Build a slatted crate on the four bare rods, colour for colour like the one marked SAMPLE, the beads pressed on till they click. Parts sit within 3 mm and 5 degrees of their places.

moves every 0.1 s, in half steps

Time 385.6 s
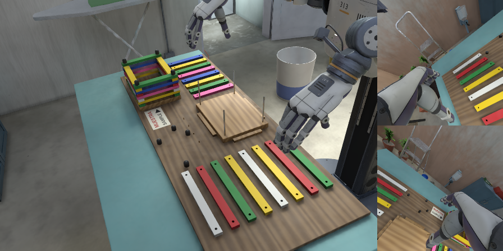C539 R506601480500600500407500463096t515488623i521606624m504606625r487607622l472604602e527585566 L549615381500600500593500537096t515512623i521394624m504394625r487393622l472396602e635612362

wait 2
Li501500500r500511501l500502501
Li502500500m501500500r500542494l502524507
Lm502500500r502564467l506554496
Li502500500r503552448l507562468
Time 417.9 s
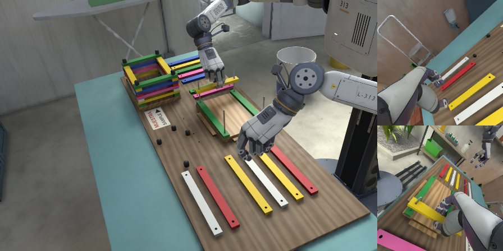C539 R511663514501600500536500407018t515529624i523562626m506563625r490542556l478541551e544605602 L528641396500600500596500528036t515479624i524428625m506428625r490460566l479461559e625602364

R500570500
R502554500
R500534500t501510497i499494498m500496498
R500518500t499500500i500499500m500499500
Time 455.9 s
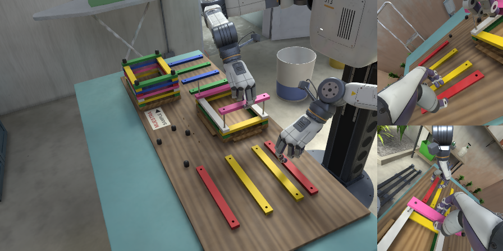C539 R530651465500600499536499407019t515529624i524563625m506563625r490543556l478542551e514610568 L559672422500600500593500537035t515478624i523428625m506428625r490460566l479460559e645607379

R500558500
R500572500
R500566500e506524501
R500548500t502515496i499492498m500494498
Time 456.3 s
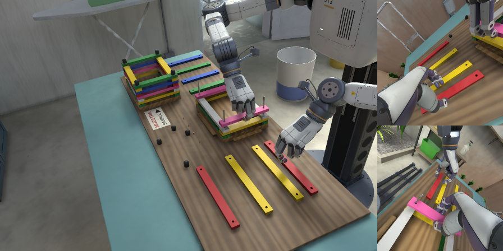C539 R530665465500600499536499407019t515529624i524563625m506563625r490543556l478542551e516616569 L558672422500600500593500537035t515478624i523428625m506428625r490460566l479460559e645607379

R500526500t501505499i500497499m500498499
R502514500t500499500i500501500m500501500
R500504500t500497500i500503500m500503500
Rt500495500i500505500m500505500
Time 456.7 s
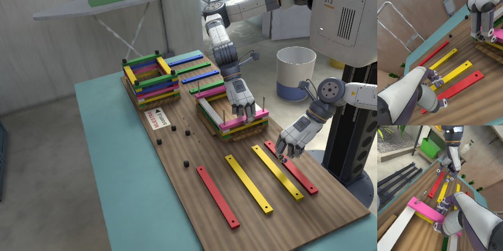C539 R530668465500600499536499407023t515526624i524565626m506565625r490543556l478542551e516618569 L558672422500600500593500537035t515478624i523428625m506428625r490460566l479460559e645607379

Rt500493500i500509500m500508500r500498504l500498503
Rt500495500i500507500m500506500r500499503l501497505
Rr500498507l501497505
Rr500499504l501499505
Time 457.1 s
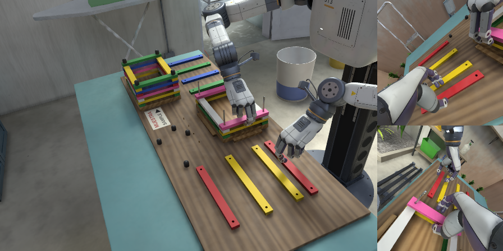C539 R530668465500600499536499407036t515521624i524572626m506572625r490542560l479539555e516618569 L558672422500600500593500537035t515478624i523428625m506428625r490460566l479460559e645607379

R500490502r500500504 L500506500
R499474506r500500502l500500503 L500516500
R492460525r500500502 L500530500
R480460557 L500540498
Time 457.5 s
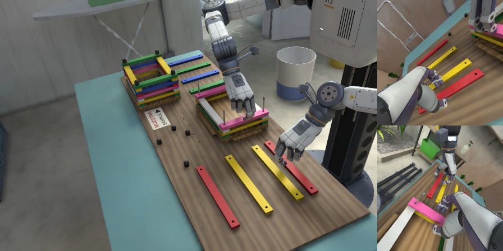C539 R529662468500600499536499407036t515521624i524573626m506572625r490541564l479539559e516616570 L558676422500600500593500537035t515478624i523428625m506428625r490460566l479460559e645608379

R468470587r500500502 L502540499
R461482606r500499501 L502534500
R460492612t500501500r500499501 L500522500t500495500i500510500m500510500e493506502
R459496613e532482601 L498510501e492498500
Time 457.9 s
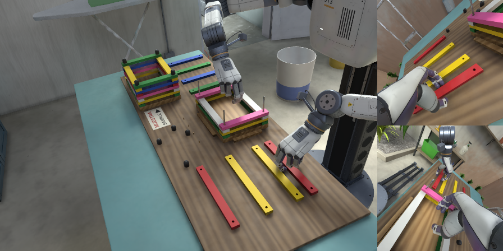C539 R522659489500600499536499407036t515521624i524573626m506572625r490540566l479539559e519613589 L558681421499600500593501537028t515476624i524433625m506433625r490460566l479460559e644611379

R460496612e537478598 Li500505500m500504500
R457496613 Lt500496500i500503500m500503500
R457496613502498499500 Lt500496499m500501500
R458498611 Lt501489497i499506498m500505498r500499498l500500498
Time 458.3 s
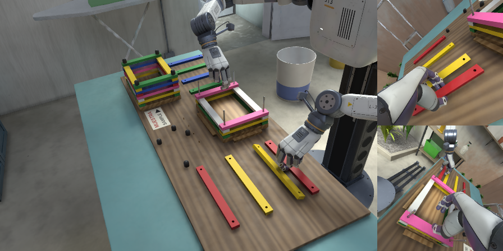C539 R513658511500600499537499407036t515522624i524573626m506572625r490540566l479539559e527609608 L558681422500600500593500537021t515473624i524437626m506437625r490460566l479460559e644610379

R458500609 L500494502t502482494i499509497m500508496r500500497
R458504611 L499476504t502481494l501500497
R459506613 L497450514i499510497m500509497r500500497
R462508612 L493424527r500500497l501500498
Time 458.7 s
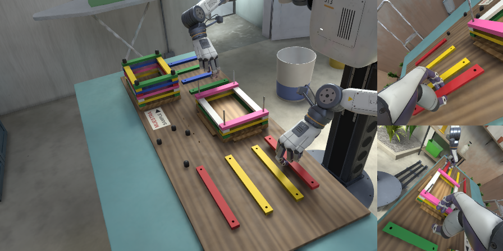C539 R505659533500600499537499407036t515522624i524573626m506572625r490540566l479539559e537606621 L558675423500600500593500538019t515472624i524438625m507438625r490460562l479460556e644609379

R460510611 L489408545m499509497l500500498
R457514613 L484400556r500500497l500500498e445462505
R457514613 L482400562e434456508
R458514611 L480402563i498509497r500499497l500499498
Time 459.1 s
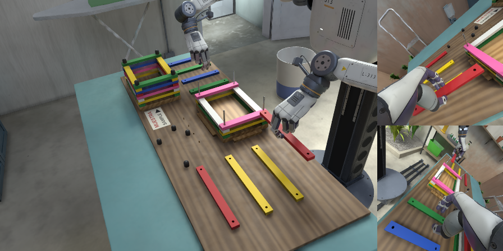C539 R497661556500600499537499407036t515522624i524573626m506572625r490540566l479539559e545603629 L555656434500600500593500538019t515472624i524438625m506438625r490460559l479460554e635602380

R460512611 L480418573
R460512612 L476444589
R460514612 L472470604r499499498l500499498e381482546
R458516611 L468488612e376486559
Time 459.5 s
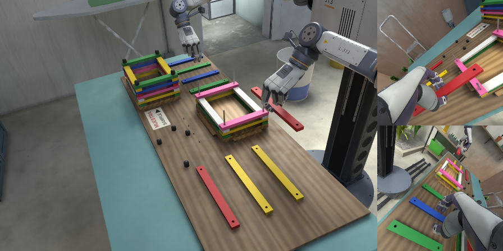C539 R489663578500600499537499407036t515522624i524573626m506572625r490540566l479539559e548601631 L550645452500600500593500537019t515472624i523438625m506438625r490459557l478459552e615597386

R458514611502498500500 L467496613
R460512611 L467498613r500498499
R461514608 L469496614
R462518604e472510479 L469498616e403500597
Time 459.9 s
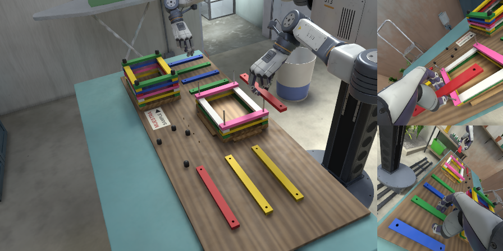C539 R481666600500600499538499407036t515522624i524573626m506572625r490540566l479539559e546603630 L544645475500600500593500537019t515472624i523438625m506438625r490457556l478458551e592596401

R469526583 L469498614e413498602
R481532553 L469498608e426498599
R493532521 L476504587e447502581
R499518504 L485516558
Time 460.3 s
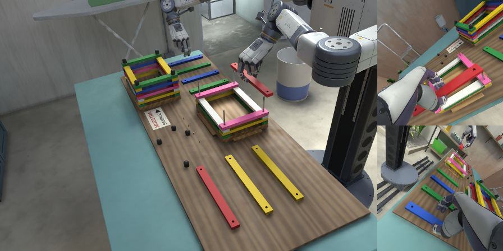C539 R477672609500600500538499407036t515522624i524573626m506572625r490540566l479539559e542605626 L538645495500600500593500538019t515472624i523438625m506438625r490457556l478459551e577596420

L493520529
R500498498 L498512510
hold
hold
hold
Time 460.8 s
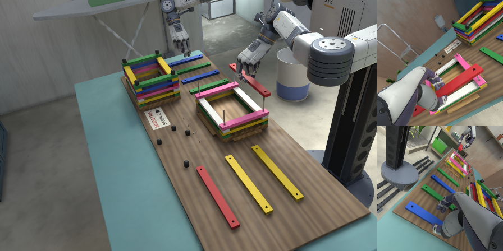C539 R477672609500600500538500407036t515522624i524573626m506572625r490540566l479539559e542605626 L537647497500600500593500537019t515472624i523438625m506438625r490457556l478459551e575598424

L498502500500502500500
L497506497498504500500
L499514498
L500520500
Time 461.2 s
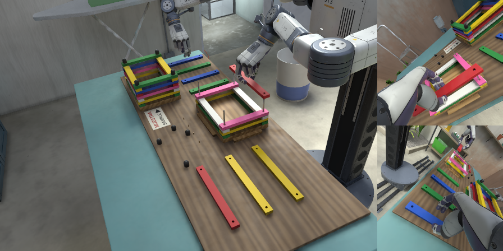C539 R477672609500600500538500407036t515522624i524573626m506572625r490540566l479539559e542605626 L537649497500600499593500536019t515472624i523438625m506438625r490457556l478459551e575598424

L500526500
L500532500t500482495m500509496
L500548500
L500560500
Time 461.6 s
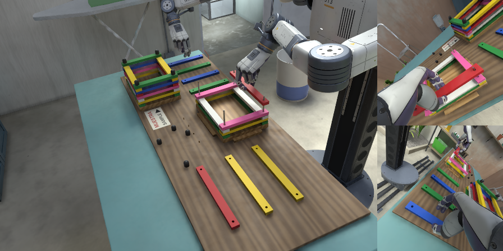C539 R477672609500600500538500407036t515522624i524573626m506572625r490540566l479539559e542605626 L537657497500600499593500536019t515472624i523438625m506438625r490457556l478459551e575602424

L500556500e501528502
L500542500t501486496i499507498m499507497e501518502
L500524500t500495499i500502499m500502499e500506502
L500510500t500501500i500499500m500499500e500502500
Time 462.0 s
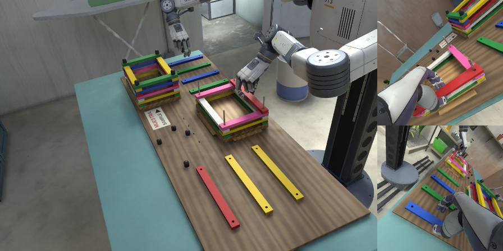C539 R477672609500600500538500407036t515522624i524573626m506572625r490540566l479539559e542605626 L537665497500600499593500536020t515472624i523437625m506437625r490457556l478459551e575606424

Lt500503500i500497500m500497500
L500500500t500505500i500495500m500495500
Lt500507500i500491500m500491500r500502504l500500503
Lt500504500i500493500r500501504l500501503
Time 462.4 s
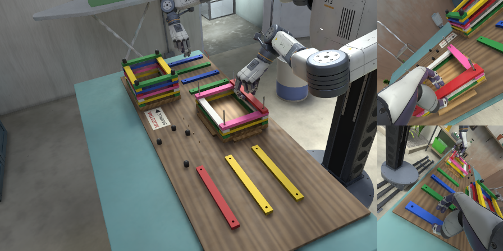C539 R477672609500600500538500407036t515522624i524573626m506572625r490540566l479539559e542605626 L537665497500600499593500536033t515478624i523430625m506430625r490458558l478459552e575606424

Lr500502507l501502506
L500492498l500501504
L499476496r500500504l500500503
L492456482r500500502l500500502
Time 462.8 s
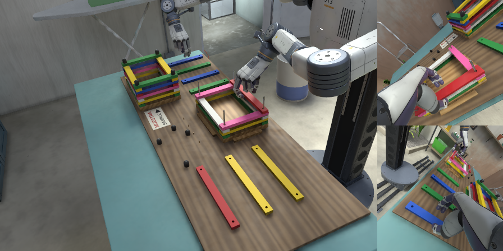C539 R477672609500600500538500407036t515522624i524573626m506572625r490540566l479539559e542605626 L537662496500600499593500536037t515479624i523428625m506427625r490459563l478460557e575605424

L484442459r500500502
L475438434r500500502
L468444414r500500502l501500501
L465454402e549466428
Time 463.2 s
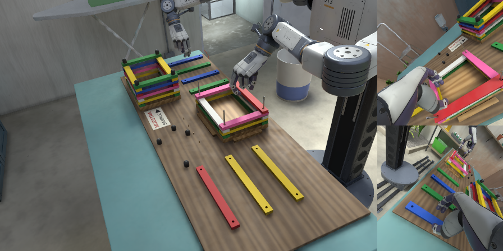C539 R477672609500600500538500407036t515522624i524573626m506572625r490540566l479539559e542605626 L533651485500600499593500536037t515479624i523428625m506427625r490459565l478460558e581599414

L462462398e554468431
L462472398l500501501
L460486395500498500500
L459502393
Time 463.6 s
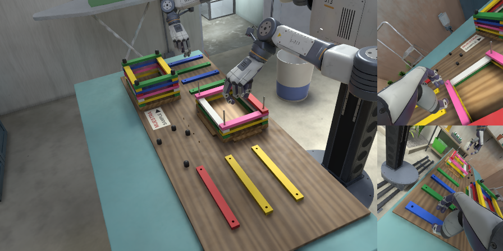C539 R477672609500600500538500407036t515522624i524573626m506572625r490540566l479539559e542605626 L524646462500600499593500536037t515479624i523428625m506427625r490459566l479461560e591595402

L459518393
L462530396
L462536398e538516470
L462536398e538514472
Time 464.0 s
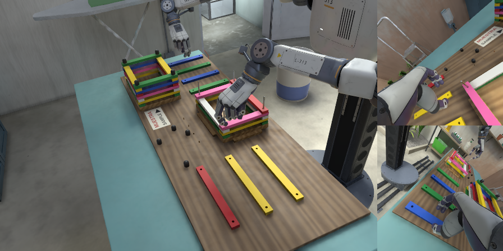C539 R477672609500600500538500407036t515522624i524573626m506572625r490540566l479539559e542605626 L517651441501600499593500536037t515479624i523428625m506427625r490459566l479461560e600598394

L462536398502498500500e527514482
Re500500500 L463536400e524518485
L462538398e519516488
L462540398500500502500
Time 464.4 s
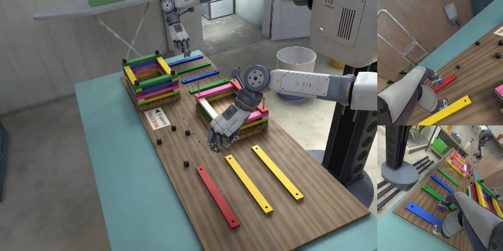C539 R477672609500600500538500407036t515522624i524573626m506572625r490540566l479539559e542606626 L509659421501600500593499537037t515479624i523428625m506427625r490459566l479461560e605601391

L461536400
L464538404
L467540409500498502500
L474540430
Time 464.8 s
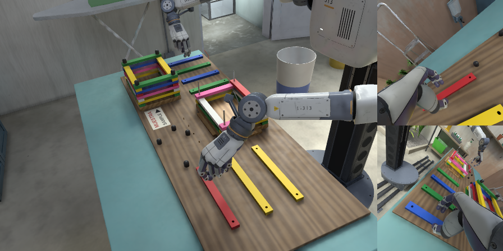C539 R477672609500600500538500407036t515522624i524573626m506572625r490540566l479539559e542606626 L502666402500600500593500538037t515479624i523428625m506427625r490459566l479461560e605605391

L484542459
L491534485
hold
L500504500
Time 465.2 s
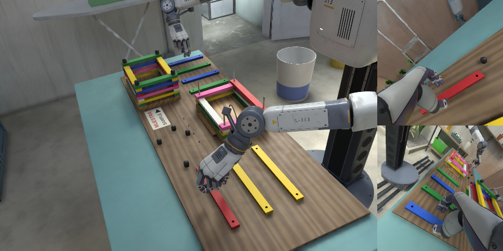C539 R477672609500600500538500407036t515522624i524573626m506572625r490540566l479539559e542606626 L501672398500600500593500538037t515479624i523428625m506427625r490459566l479461560e604609393

hold
hold
L500510500e498498501
L500522500
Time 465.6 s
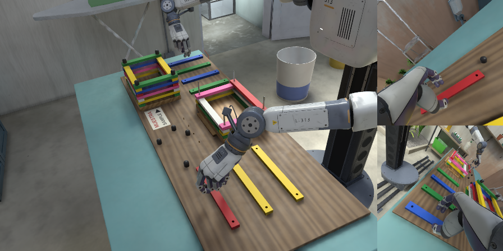C539 R477672609500600500538500407036t515522624i524573626m506572625r490540566l479539559e542606626 L501673398500600500593500538037t515479624i523428625m506427625r490459566l479461560e604609393

L500534500
L502542499
L500538498
L500530498t500494500i500505500m500505500
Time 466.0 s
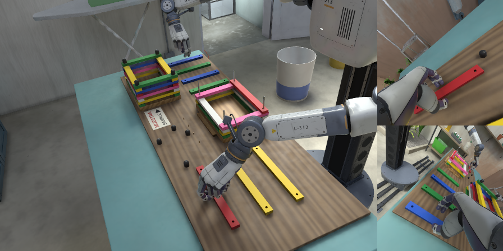C539 R477672609500600500538500407036t515522624i524573626m506572625r490540566l479539559e542605626 L501680398500600500593500538037t515479624i523428625m506427625r490459566l479461560e604612394

L500516500t500498500i500501500m500500501
L500508502t501492499i500503500m500503500r500500499l500500499
L500504502t500496500i500504500m500505500r500501500l500499500
Lm500505500
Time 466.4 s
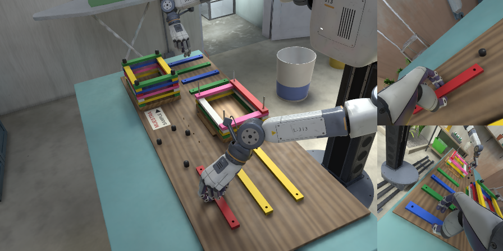C539 R477672609500600500538500407036t515522624i524573626m506572625r490540566l479539559e542605626 L501681398500600500593500538026t515473624i523433625m506432625r490460566l478461559e603613394

Lt500498500i500504500m500505500
L500500500t500497500i500504500m500505500
L499486504t500496500i500504500l500501500
L499468510t501500500i500501500m500501500
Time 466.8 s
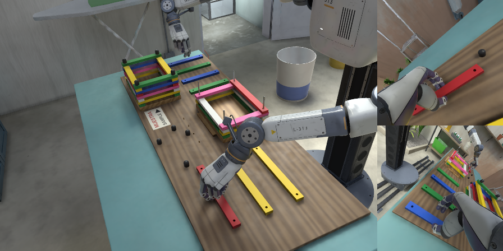C539 R477672609500600500538500407036t515522624i524573626m506572625r490540566l479539559e542605626 L501680399500600500593500538022t515473625i524436625m506436626r490460566l478461560e603613394

L499448535t501493498i500502499m500503498r500499499l501500499
L503440563t502485496i499506498m500506497r500500497l501500497e492468498
L503438587t502480494i499508497m499509496e487466503
L502444598r500500497l501500497e477470511
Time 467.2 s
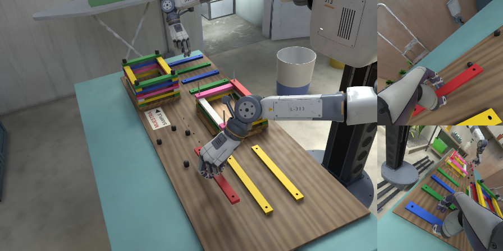C539 R477672609500600500538500407036t515522624i524573626m506572625r490540566l479539559e542606626 L501669411499600500593501538019t515471624i524436625m506437625r490460564l479461557e603607394

L503446604i499510497m499510496r500500497l501500497e476474515
L503446604r500500497e470472519
L503448602t501482494r500500497l500500498
L503448604r500500497l500500498
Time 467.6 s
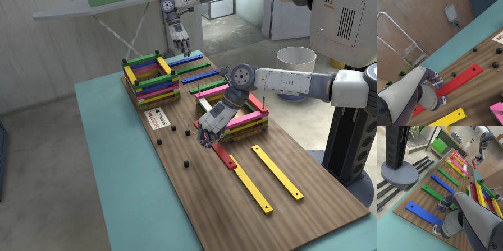C539 R477672609500600500538500407036t515522624i524573626m506572625r490540566l479539559e542606626 L502658432499600500593501538019t515471624i524437625m506437625r490460560l479461554e597602397

L503446604
L503448604r500499498l500499498
L503450604e454470544
L502456606e452470552
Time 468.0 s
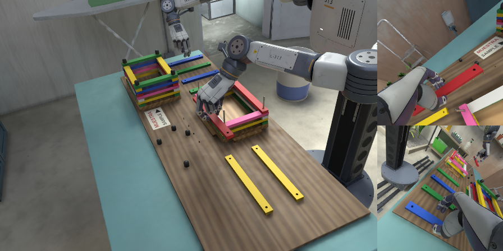C539 R477672609500600500538500407036t515522624i524573626m506572625r490540566l479539559e542606626 L502649450499600500593501538019t515471624i524437625m506437625r491460558l479460552e589598404

L503470610r499499499l500499499e453476556
L504484614
L504494608
L501496601r500499499l500499499
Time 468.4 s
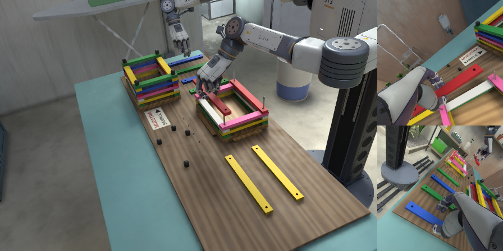C539 R477672609500600500538500407036t515522624i524573626m506572625r490540566l479539559e542606626 L503645474500600500593500538019t515471624i524437625m506437625r490459557l478459552e579595417

L502508573
L501518546
L501516519t501482494r500498499
hold
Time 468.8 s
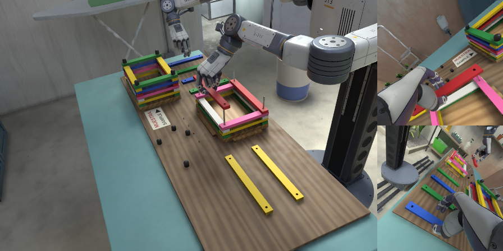C539 R477672609500600500538500407036t515522624i524573626m506572625r490540566l479539559e542606626 L503647483500600500593500538019t515471624i524437625m506437625r490457556l478458551e575596424

R500500500
hold
hold
L499504498502502500500
L497508497504504501500
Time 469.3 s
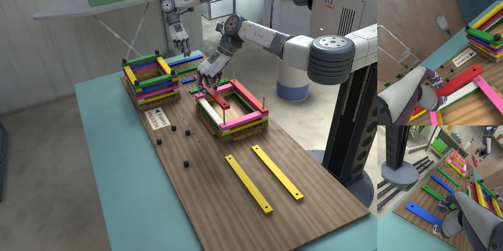C539 R477672609500600500538500407036t515522624i524573626m506572625r490540566l479539559e542606626 L503647483500600500593500537019t515471624i524437625m506437625r490457556l478458551e575597424

L499514498
L500518498
L500526500
L500534500e500514502
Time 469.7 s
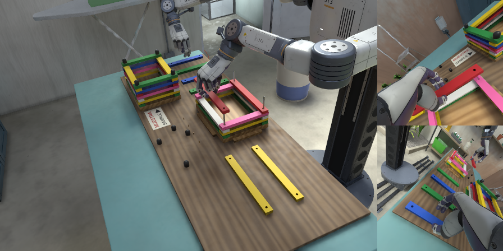C539 R477672609500600500538500407036t515522624i524573626m506572625r490540566l479539559e542606626 L503651482499600502593500536019t515471624i524437625m506437625r490457556l478458551e576599423

L500548500e500516502
L500558500
L500556500
L500544500t500486496i499507498m500507498
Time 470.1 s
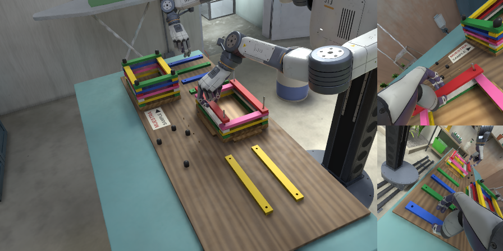C539 R477672609500600500538500407036t515522624i524573626m506572625r490540566l479539559e542606626 L503661482499600502593500536019t515471624i524437625m506437625r490457556l478458551e576604423

L500526500t500495499i500502499m500502499
Lt500501500i500499500m500499500
Lt500503500i500497500m500497500
L500500500t500505500i500495500m500495500
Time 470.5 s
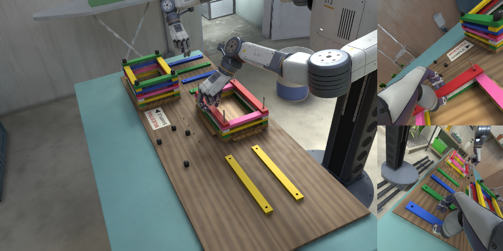C539 R477672609500600500538500407036t515522624i524573626m506572625r490540566l479539559e542606626 L503664482499600502593500536023t515473624i524435625m506435625r490457556l478458551e576606424

Lt500507500i500492500m500491500r500502504l500502504
Lt500505500i500494500m500494500l500501503
L500500500r500502507l501502506
R500506500 L500492500r500500504
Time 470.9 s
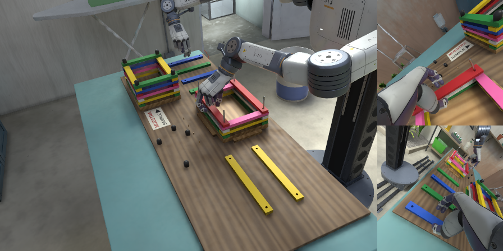C539 R477672609500600500538500407036t515522624i524573626m506572625r490540566l479539559e542606626 L503665482499600502593500536036t514479624i524428625m506428625r490459559l478460554e576606424

R500516500 L500476498r500500502l500500503
R500530500 L504456484r500500502l500500502
R500538500 L510438461l500500502
R502540500 L518434438r500500502e530456446
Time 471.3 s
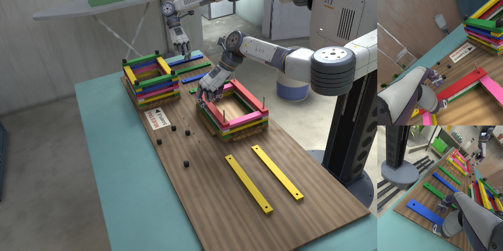C539 R477676609500600500538500407036t515522624i524573626m506572625r490540566l479539559e541608625 L503659481499600502593500536036t514479624i524428625m506428625r490459563l478460558e577602420

R502534499 L522434419r500500502
R502522500t500510500i500489500m500490500 L527448408499500498500
R498510500t500505499i499497499m500498499 L529464400r500501501
Rt501513497i499493498m500495498r500500498l500500498 L528488398r500501501l500500501
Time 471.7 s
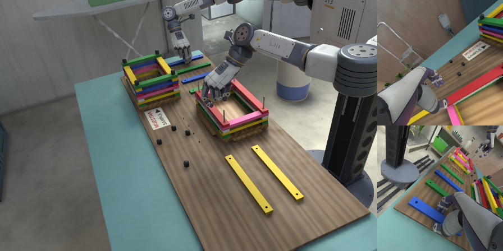C539 R478681609500600500538500407025t515527624i524568626m506566625r490540566l479539559e540609624 L509646462500600501593500536036t514479624i524428625m506428625r490459565l478460559e587596407

Rt501520494i498490497m500492497r500500497l501500497 L528512396500498500500e569506431
Rt501520495i499490498 L528530398e569512439
Rt501516496i499490498r500500497l501501497 L527540400e567516447
R500494498m499492498r500500497 L526548404e568518451
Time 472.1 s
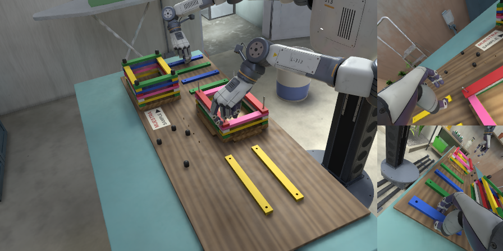C539 R477682609500600500538500407019t516532623i523566625m507566624r490540563l479539557e540609623 L514649444499600501593500537036t514479624i524428625m506428625r490460566l478460560e600598394

R501478494l500500498 L527548402
R506460477r500500497l500500498 L529548402498500500500
R518450447 L529546400
R528452420r500501497l500501498 L528548406
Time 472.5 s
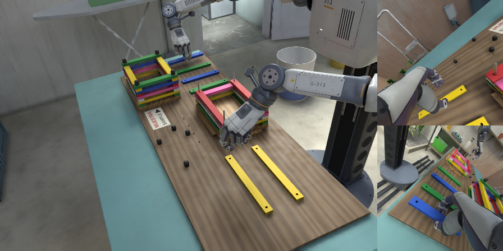C539 R479676604500600500538500407019t516531624i523565625m506565625r490540559l479540553e543606627 L520660422500600500593500537036t514479624i524428625m506428625r490460566l478460560e614602386

R535458404 L526550412500498500500e553512478
R534462397 L519550433
R535464393r499501499l500501499 L510546459
R535466395 L504534484
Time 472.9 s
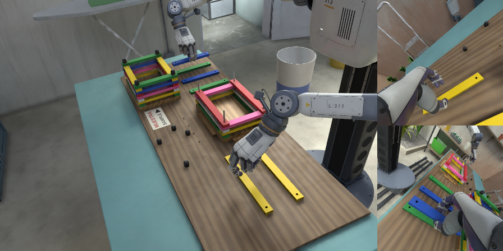C539 R486668585500600501538501407019t516531624i523565625m506565625r490541557l478541552e547602631 L524670408500600500593500538036t514479624i524428625m506428625r490460566l478460560e622605383

R537466394
R537466394r500501499l500501499 L500504500
R537464394
R537464394
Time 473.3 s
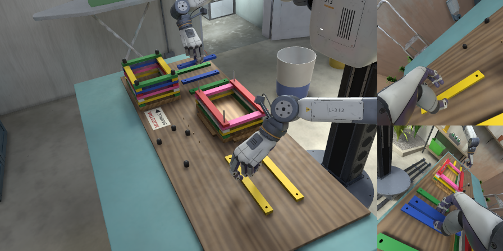C539 R493661564500600501538501407019t516531624i523565625m506565625r490542556l478542551e546602630 L524672408500600500593500538036t514479624i524428625m506428625r490460566l478460560e622606383

R535464395e476500482
R535464393498500500500
R535464393
R537466396
